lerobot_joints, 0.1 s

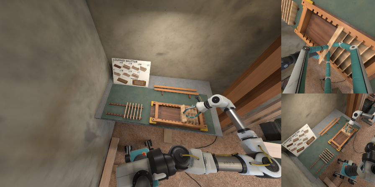R joints 82 112 -85 103 -59 80 -84, 331 -473 127, 12 45 -89, -30 -83 -46, 18, tips 0 -4 199, 17 11 200, -18 11 199. Torso joints 289. Base. Camera 114 -26 998, 50 -10 -86, -21 -98 -1
{"j1.pos": 81.6, "j2.pos": 111.5, "j3.pos": -84.5, "j4.pos": 103.3, "j5.pos": -59.2, "j6.pos": 79.7, "j7.pos": -83.6, "grip.pos": 10, "thumb_x.pos": 0.0, "thumb_y.pos": -4.5, "thumb_z.pos": 198.9, "index_x.pos": 17.5, "index_y.pos": 10.9, "index_z.pos": 199.7, "middle_x.pos": -17.6, "middle_y.pos": 10.5, "middle_z.pos": 199.2, "t1.pos": 289.1, "forward.pos": 0.0, "left.pos": 0.0, "turn_left.pos": 0.0}

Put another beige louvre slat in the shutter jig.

{"j1.pos": 81.1, "j2.pos": 112.1, "j3.pos": -87.6, "j4.pos": 99.3, "j5.pos": -57.1, "j6.pos": 79.2, "j7.pos": -89.5, "grip.pos": 8, "thumb_x.pos": 0.0, "thumb_y.pos": 6.0, "thumb_z.pos": 195.2, "index_x.pos": 16.4, "index_y.pos": 3.5, "index_z.pos": 198.6, "middle_x.pos": -16.6, "middle_y.pos": 2.7, "middle_z.pos": 198.0, "t1.pos": 289.1, "forward.pos": 0.0, "left.pos": 0.0, "turn_left.pos": 0.0}
